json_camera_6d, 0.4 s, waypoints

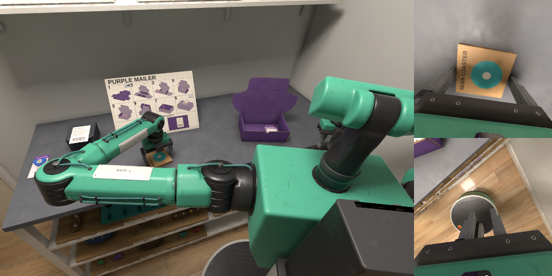R 491 29 886, -5 74 67, 99 10 -4, 30. L -221 90 974, -4 74 67, 86 -33 40, 108. Base. Camera 747, 4 -74 -67
{"right": {"position": [0.491, 0.029, 0.886], "rotation": [0.093, -0.668, 0.738, 0.994, 0.099, -0.035], "gripper": 0.030}, "left": {"position": [-0.221, 0.090, 0.974], "rotation": [-0.517, -0.590, 0.620, 0.855, -0.326, 0.403], "gripper": 0.108}, "base": [0.000, 0.000, 0.000]}

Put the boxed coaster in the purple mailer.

{"right": {"position": [0.491, 0.029, 0.886], "rotation": [0.093, -0.668, 0.739, 0.994, 0.099, -0.036], "gripper": 0.030}, "left": {"position": [-0.221, 0.093, 0.976], "rotation": [-0.516, -0.596, 0.615, 0.856, -0.323, 0.405], "gripper": 0.089}, "base": [0.000, 0.000, 0.000]}
